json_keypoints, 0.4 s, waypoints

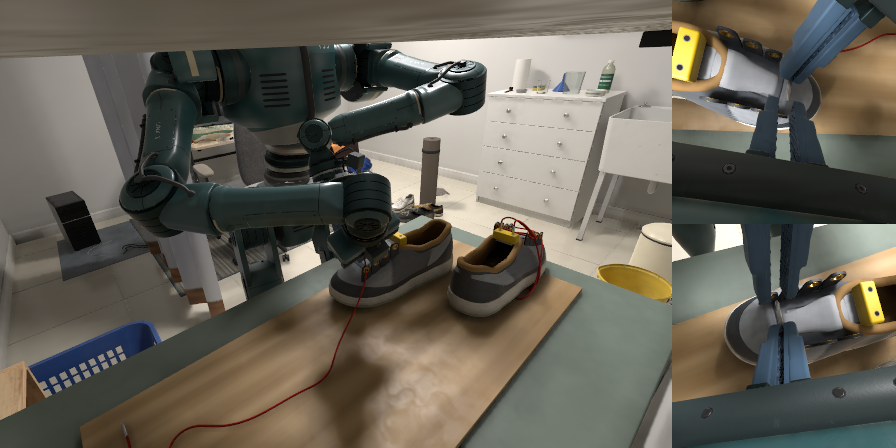R 390 -42 113, -54 33 -77, 8 94 34, 3. L 343 -38 123, 49 0 -87, 0 -100 0, 12. Base. Camera 832 -354 447, -77 46 -45, 53 85 -6
{"right": {"points": [455.5, -81.4, 205.8, 389.3, -52.5, 109.3, 391.2, -31.3, 117.0]}, "left": {"points": [284.1, -37.9, 227.6, 343.2, -54.4, 123.2, 343.3, -21.9, 123.1]}, "base": [0.0, 0.0, 0.000]}

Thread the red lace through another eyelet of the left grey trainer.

{"right": {"points": [426.9, -82.0, 218.3, 383.1, -51.7, 110.3, 383.6, -32.9, 117.2]}, "left": {"points": [271.9, -38.1, 227.6, 331.0, -54.5, 123.1, 331.1, -22.0, 123.2]}, "base": [0.1, 0.0, 0.000]}
